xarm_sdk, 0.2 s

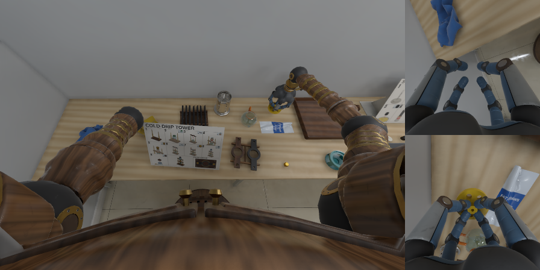R 745 -519 85, 5 -2 -100, -87 50 -6, 17, tips 0 -19 177, 19 0 177, -1 18 177, -18 -1 177. L 205 611 212, 37 31 -87, 33 -93 -19, 38, tips 0 29 179, 29 0 179, 0 -29 179, -29 0 179. Base. Camera 100 -3 950, 45 -1 -89, -2 -100 0
right.set_servo_cartesian([745.5, -518.8, 84.6, -176.7, 0.3, -119.9])
right.set_gripper_position(74)
right.move_thumb(0.0, -18.7, 176.8)
right.move_index(18.8, -0.2, 177.3)
right.move_middle(-1.1, 17.9, 177.0)
right.move_ring(-17.9, -0.7, 176.5)
left.set_servo_cartesian([205.2, 611.5, 212.3, -167.5, -26.5, 13.8])
left.set_gripper_position(165)
left.move_thumb(0.0, 28.9, 179.0)
left.move_index(28.8, 0.0, 178.8)
left.move_middle(-0.1, -28.6, 178.8)
left.move_ring(-28.8, 0.0, 178.8)
base.move(0.0, 0.0, 0.0)

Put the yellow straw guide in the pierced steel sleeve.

right.set_servo_cartesian([746.3, -499.1, 127.5, -171.2, 1.6, -118.8])
right.set_gripper_position(9)
right.move_thumb(0.0, -4.7, 168.8)
right.move_index(-2.2, -1.2, 164.3)
right.move_middle(1.9, -2.1, 164.0)
right.move_ring(1.1, 0.3, 164.5)
left.set_servo_cartesian([204.9, 611.5, 212.4, -167.6, -26.4, 13.9])
left.move_thumb(0.0, 28.6, 179.3)
left.move_index(28.8, 0.0, 179.2)
left.move_middle(-0.1, -28.6, 179.2)
left.move_ring(-28.7, 0.0, 179.3)
base.move(-0.1, 0.0, 0.0)
